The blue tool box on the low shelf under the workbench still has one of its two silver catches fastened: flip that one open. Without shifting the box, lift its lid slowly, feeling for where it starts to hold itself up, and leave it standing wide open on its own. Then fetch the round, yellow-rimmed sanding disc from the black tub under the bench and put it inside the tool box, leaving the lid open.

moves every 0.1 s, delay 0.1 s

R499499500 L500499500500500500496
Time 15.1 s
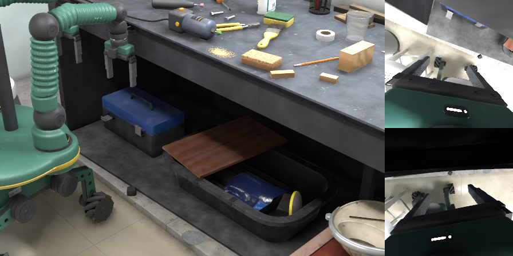C530 R438736739500600500578500438110e387660680 L377738798500600500578500438110e318661748

R497501500500499499500 L499502501501500499500
R494505499500497499494 L498506503502500499489
R489512498501494498500 L496514508503501497500
R483520498501490496495 L494523512505502495484
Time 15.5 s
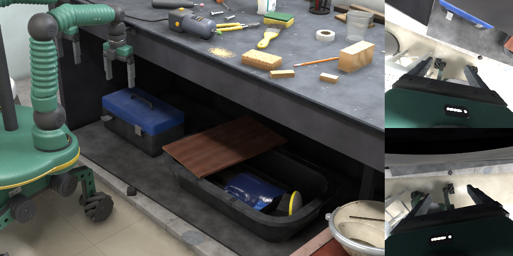C530 R436739738501600500581499442104e386659678 L377742800502600503578500437095e318661747

R478526500501487494500 L493532516507502494500
R476530503501485494496 L492539519508502493482
R478530508501484493500 L491543522509502492500
R481527513501483493497 L491544523509503492482
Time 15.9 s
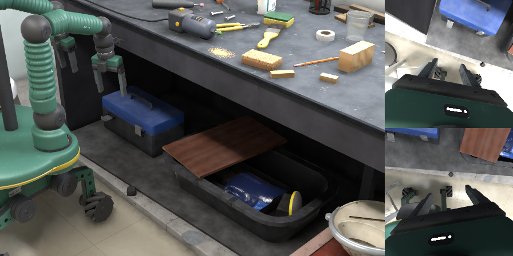C530 R428750739509600502590493457095e382659675 L374756807511599511576499435063e316661747

R484525517501483493500 L491543522509503492500
R485524520501483493497 L491544522509503491482
R486523521501483493500 L491543522510502491500
R486523521501483494497 L491543522510502491482
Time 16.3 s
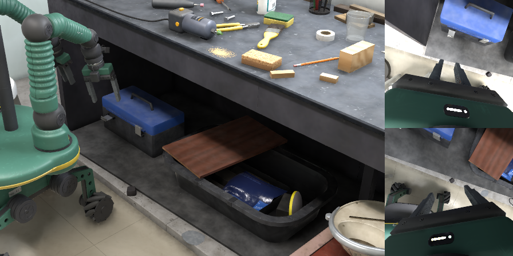C530 R420763748520598507597481484089e383659679 L370778818525594524573498432031e319662754

R487521520501484494500 L492540520509503492500
R489517517502486494500 L490536518508502494500
R490516516502487495497 L491532516507501495492
R490518518501486495500 L494529516507501494500
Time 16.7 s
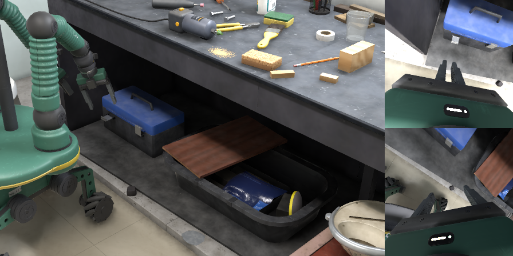C530 R415772756526596513596473505083e385660685 L366794826534588533571500429004e314669773

R489522521501484494497 L496527515507502493495
R490523523501483493500 L497521512505502494500
R491524525502483493500 L498513508504501496500
R493525526502483493500 L499506504
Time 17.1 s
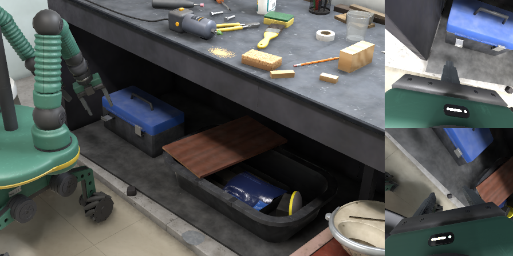C530 R412781765530593519590465525080e387662694 L365804831540583538569500428000e304678787

R494526527502483493495
R495525528502483493500e504515535
R495525528501483493500e507517534
R496525528501483494500e506519534
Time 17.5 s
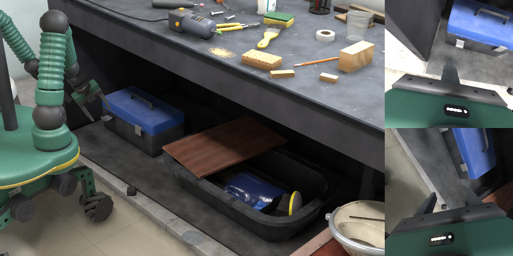C530 R409794778534589530575456549075e390669713 L365805831541582540569500428000e302680790

R495525528502483494496e504521533
R496522526502484494500e502520528
R497519523502487494500e504519524
R499513517502490495500e505515517
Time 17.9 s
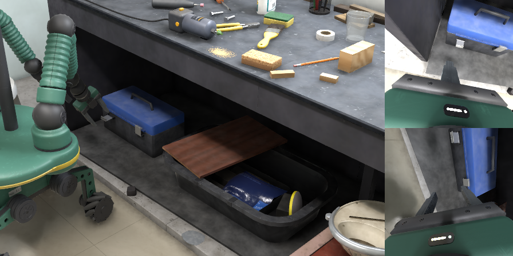C530 R406804788533587537560450563071e391676723 L365805831541582540569500428000e302680790

R500507511502494497500
R500502505501497499500
hold
R501498501
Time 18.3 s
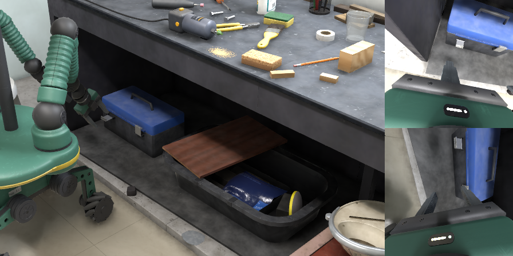C530 R406808792533585541553447567071e392680728 L365805831541582540569500428000e302680790

hold
hold
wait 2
R501497499 L500497499
hold
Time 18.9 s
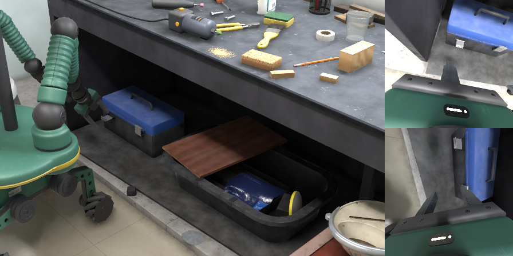C530 R406807792533585541553447567071e392680728 L365805831541582540569500428000e302680790

hold
hold
R500500499 L500500500
R500506499e500508501 L500506500e499508501
R500514500e500516500 L500514500e499516500
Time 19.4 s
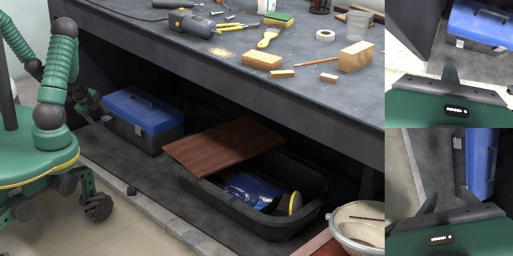C530 R406807792533585541553447567071e392680728 L365805831541582540569500428000e302680790

R500520500e500522500 L500519500e500521500
R500520500e500522500 L500519500e500521500
R500516499e500518499 L500515499e500517499
R500507499e500510499 L500507499e500509498
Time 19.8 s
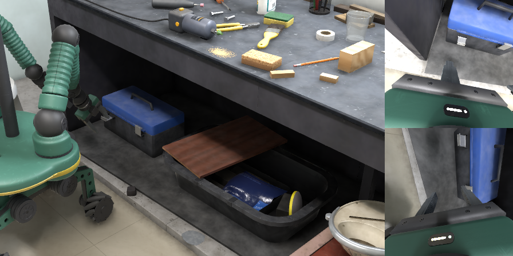C530 R406815792533585541553447567071e392688728 L365813831541582539569500428000e302688790

Le500503500
hold
hold
hold
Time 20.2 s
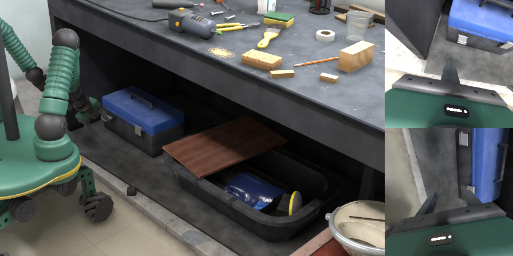C530 R406817792533585541553447567071e392690727 L365815831541582540569500428000e301690789

R500499500
Re505502501
Re512503500
Re514503500
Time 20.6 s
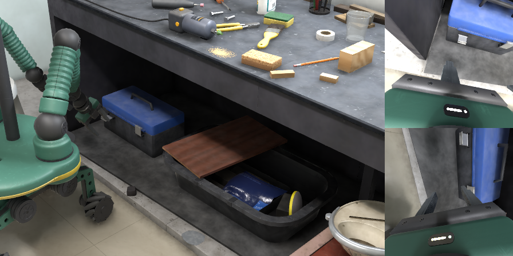C530 R406817792533585541553447567071e395691727 L365815831541582540569500428000e301691789

hold
hold
hold
B501496494
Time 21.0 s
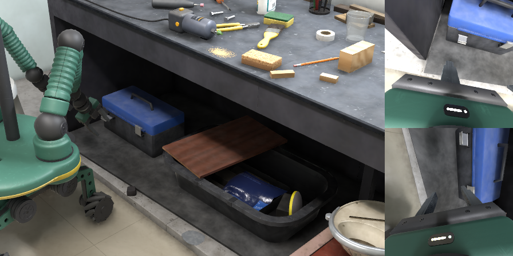C530 R406818792533585541553447567071e397691727 L365815831541582540569500428000e301691789

B502485479
B503472463
B504465453
B505466453
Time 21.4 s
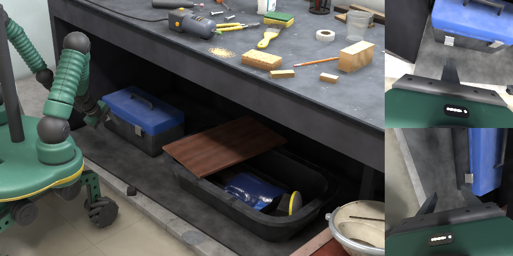C530 R421818782536585538558447562071e404691720 L383815824545582536563500422000e313690788

B504474464
B502488481
R499498500500500499500
hold
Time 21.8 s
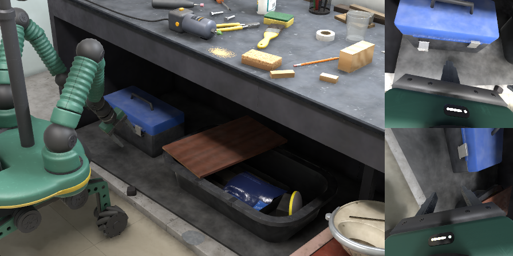C530 R437817768539585536564447556071e416691707 L402815814547582532556501417000e333690784

hold
R500499500
hold
hold
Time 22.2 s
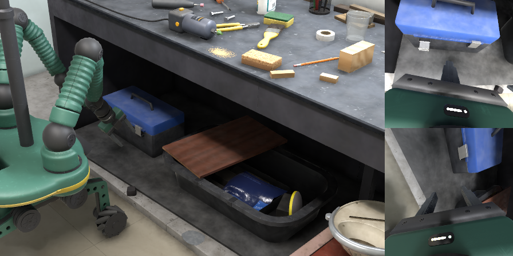C530 R436818769540585535563447557071e416691707 L402815815547582532556500417000e332691784

R500499504 L504496504
R499501509 L508494509
R499503517 L515492516
R498504524 L521489523
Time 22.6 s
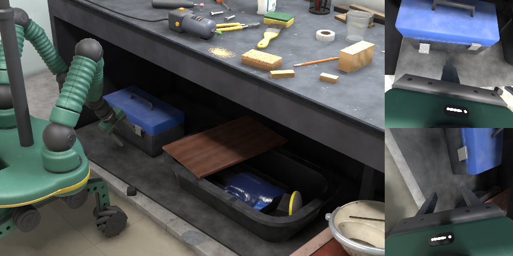C530 R436818772540585535563447557071e416692708 L404814818547582532556500417000e333690784

R498505532 L527486530
R498506538 L531485534
R497507540 L532488534
R497507540 L530492531
